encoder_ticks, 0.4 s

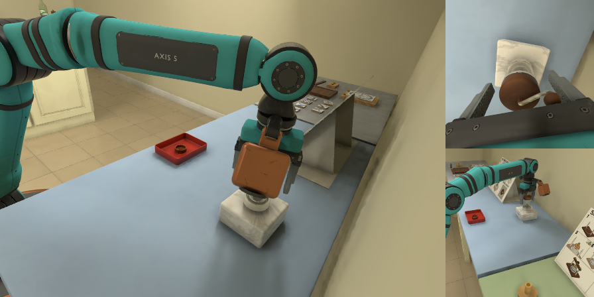R joints -40 24 66 0 90 94, 694 538 122, -1 -1 -100, 81 59 -1, 97. Camera 942 210 423, -65 56 -51, 60 79 10
1589,2317,2804,2048,3073,3119,97

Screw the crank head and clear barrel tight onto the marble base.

1590,2315,2809,2051,3066,2427,97
